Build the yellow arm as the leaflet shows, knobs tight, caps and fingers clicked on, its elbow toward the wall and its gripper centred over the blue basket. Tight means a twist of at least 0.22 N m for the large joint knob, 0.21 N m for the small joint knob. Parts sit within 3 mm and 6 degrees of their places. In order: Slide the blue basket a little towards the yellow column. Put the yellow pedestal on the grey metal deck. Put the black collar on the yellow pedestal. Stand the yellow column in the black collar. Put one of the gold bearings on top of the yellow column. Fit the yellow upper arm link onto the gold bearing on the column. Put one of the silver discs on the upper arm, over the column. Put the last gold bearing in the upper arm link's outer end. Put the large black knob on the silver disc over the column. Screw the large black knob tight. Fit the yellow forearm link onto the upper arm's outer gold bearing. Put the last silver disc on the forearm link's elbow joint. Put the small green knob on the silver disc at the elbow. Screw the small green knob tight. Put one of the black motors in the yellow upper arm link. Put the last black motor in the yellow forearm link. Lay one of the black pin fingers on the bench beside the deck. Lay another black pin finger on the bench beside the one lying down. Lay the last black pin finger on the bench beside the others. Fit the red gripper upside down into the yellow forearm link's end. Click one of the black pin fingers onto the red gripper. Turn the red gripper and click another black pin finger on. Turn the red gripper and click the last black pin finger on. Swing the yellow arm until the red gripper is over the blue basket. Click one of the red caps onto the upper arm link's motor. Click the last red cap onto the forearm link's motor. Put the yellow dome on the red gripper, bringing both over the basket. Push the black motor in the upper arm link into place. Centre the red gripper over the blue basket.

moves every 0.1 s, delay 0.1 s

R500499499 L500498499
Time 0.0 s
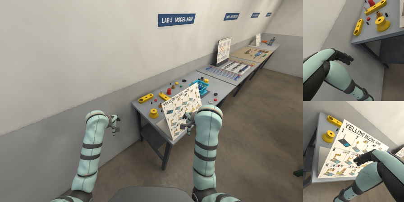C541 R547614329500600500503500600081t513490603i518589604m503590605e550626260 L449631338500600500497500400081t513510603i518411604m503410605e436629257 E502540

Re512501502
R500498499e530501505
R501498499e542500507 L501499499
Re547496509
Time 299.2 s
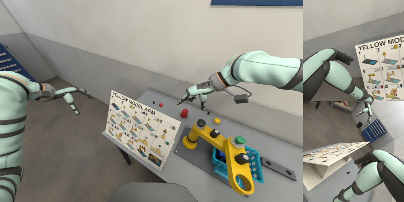C544 R541577320497600502404497528060t513490603i513587605m505537563e623532269 L427583328542591495488500401081t513510603i518411604m503410605e387598261 E502540

B521542541
B517533532
B512522521
B506510510
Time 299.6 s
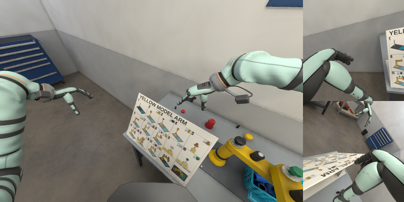C544 R542577320498600502404497528060t513490603i513587605m505537563e625532269 L428583327542590495488500401081t513510603i518411604m503410605e388598261 E502540

hold
hold
hold
hold
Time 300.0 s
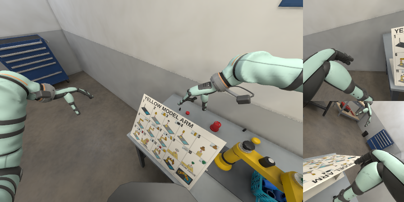C544 R542577320497600502404497528060t513490603i513587605m505537563e624532269 L428582327542591495488500401081t513510603i518411604m503410605e387598261 E502540

hold
hold
hold
hold
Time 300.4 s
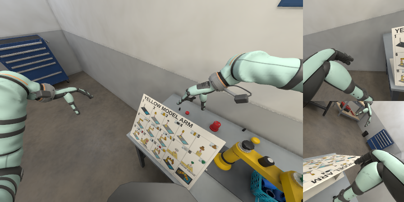C544 R541577321497600502404497528060t513490603i513587605m505537563e623532270 L427583328542591495488500401081t513510603i518411604m503410605e387598262 E502540

hold
R504504511500501500500t500501501i500498501
R506510525501502500500t500507501i500493501
R509516536502505499500t500512501i500488500
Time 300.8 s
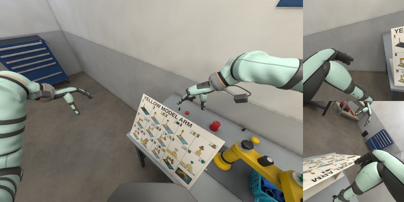C544 R542578323497600502404497529059t513490603i513586605m505537563e622533272 L427582328542591495488500401081t513510603i518411604m503410605e386598262 E502540

R511519542503509498500t500512501i500489500
R512520543504511498500i500490500
R512521542504512498500t500505499i500488500
R512520542504513498500t499504498i500489500e487509518
